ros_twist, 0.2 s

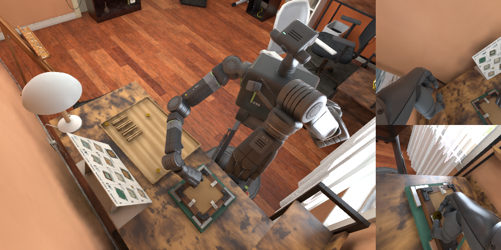R 459 -123 55, 1 0 -100, -39 92 0, 11, tips 18 28 107, 18 65 109, 7 43 74, -10 40 66, -22 39 60. L 582 35 620, 0 0 -100, -97 25 0, 6, tips 17 -32 106, 18 -62 108, 6 -43 74, -10 -41 66, -22 -39 59. Base. Camera 893 35 1145, -53 -27 -81, -56 82 8

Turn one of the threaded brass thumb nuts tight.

right_twist: {linear: {x: 0.001, y: -0.001, z: 0.002}, angular: {x: 0.01, y: 0.00, z: 0.06}}
right_gripper: {position: 0.007}
right_thumb: {thumb_x: -0.004, thumb_y: 0.007, thumb_z: -0.013}
right_index: {index_x: 0.002, index_y: -0.009, index_z: -0.012}
right_middle: {middle_x: 0.000, middle_y: 0.000, middle_z: -0.011}
right_ring: {ring_x: 0.001, ring_y: 0.004, ring_z: -0.007}
right_little: {little_x: 0.004, little_y: 0.006, little_z: -0.008}
left_twist: {linear: {x: -0.002, y: 0.002, z: 0.001}, angular: {x: 0.00, y: 0.00, z: 0.00}}
left_gripper: {position: 0.006}
left_thumb: {thumb_x: 0.000, thumb_y: 0.000, thumb_z: 0.000}
left_index: {index_x: 0.000, index_y: 0.000, index_z: 0.000}
left_middle: {middle_x: 0.000, middle_y: 0.000, middle_z: 0.000}
left_ring: {ring_x: 0.000, ring_y: 0.000, ring_z: 0.000}
left_little: {little_x: 0.000, little_y: 0.000, little_z: 0.000}
cmd_vel: {linear: {x: 0.000, y: 0.000}, angular: {z: 0.00}}
